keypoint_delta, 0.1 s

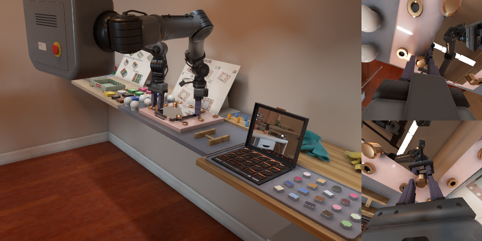R 108 485 1528, 0 100 0, 7 0 100, 35. L -98 485 1589, 0 100 0, 79 0 -61, 35. Base. Camera 543, 2 33 94, 100 -5 0

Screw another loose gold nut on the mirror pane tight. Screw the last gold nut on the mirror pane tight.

R500500500502500516498500484 L500500500488500511512500489 B500500500
